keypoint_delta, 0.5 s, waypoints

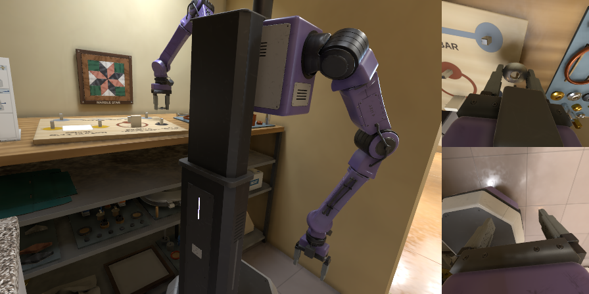R 387 661 729, 0 100 0, 73 0 -68, 94. L -308 146 1247, 2 100 -1, 83 -1 56, 51. Base. Camera 1082, 2 27 96, 100 -7 0

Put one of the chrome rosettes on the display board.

R500500500 L420513498486500499509499501 B500500500
